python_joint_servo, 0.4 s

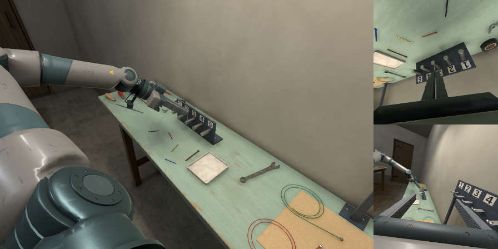R joints 41 39 -5 136 96 -64 172, 487 -108 340, 31 95 -11, 95 -29 12, 128. L joints 46 108 -65 108 -42 25 126, 507 602 117, 72 -30 -62, 40 91 2, 4. Torso joints 619. Camera 107 70 538, 50 64 -59, 79 -62 0
right.servo_j([0.723, 0.687, -0.087, 2.371, 1.675, -1.118, 3.003])
right.gripper.move(0.128)
left.servo_j([0.799, 1.893, -1.141, 1.893, -0.727, 0.440, 2.203])
left.gripper.move(0.004)
torso.move(0.619)

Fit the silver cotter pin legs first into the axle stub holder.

left.servo_j([0.799, 1.890, -1.149, 1.894, -0.725, 0.433, 2.197])
left.gripper.move(0.000)
